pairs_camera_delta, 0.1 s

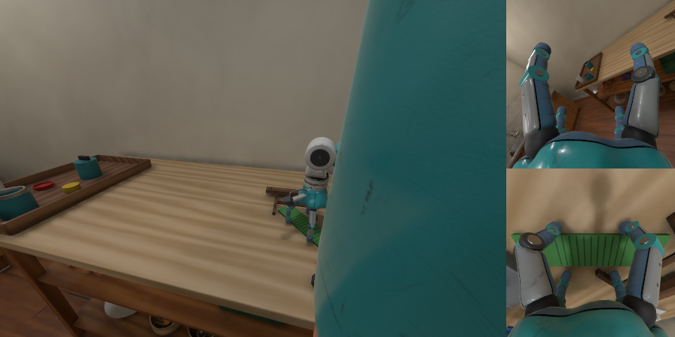R 162 159 490, 0 92 40, 26 -38 88, 101, tips 0 -57 123, 57 0 123, 0 58 123, -58 0 123. L -391 66 -226, -11 -33 94, 99 -9 8, 126, tips 0 73 123, 73 0 123, 0 -73 123, -73 0 123. Base. Head -60 23. Camera 360, 0 -92 -40

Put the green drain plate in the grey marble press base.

R: position x=+0 y=+6 z=+3 rotation rx=+0.0 ry=-0.1 rz=+0.1 grip=+1 thumb thumb_x=+0 thumb_y=+0 thumb_z=+0 index index_x=+0 index_y=+0 index_z=+0 middle middle_x=+0 middle_y=+0 middle_z=+0 ring ring_x=+0 ring_y=+0 ring_z=+0 | base forward=+0 left=+0 turn_left=+0.0 | head pan=+0.2 tilt=+0.1
